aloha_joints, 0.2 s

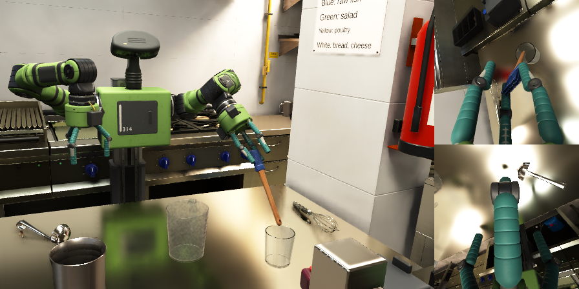R joints 120 35 -108 73 -67 97 -145, 542 -230 246, 0 0 -100, 0 -100 0, 102. L joints 117 16 -118 60 77 -67 -130, 732 195 276, 67 31 -67, 15 -95 -29, 41. Torso joints 698. Camera 1552 -298 538, -88 40 -24, 40 92 4
[2.042, 0.280, -2.060, 1.053, 1.346, -1.175, -2.276, 0.41, 2.086, 0.619, -1.877, 1.267, -1.177, 1.701, -2.532, 1.00, 0.698]

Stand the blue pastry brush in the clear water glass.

[2.039, 0.281, -2.062, 1.054, 1.342, -1.171, -2.272, 0.26, 2.086, 0.619, -1.877, 1.267, -1.177, 1.701, -2.531, 1.00, 0.698]
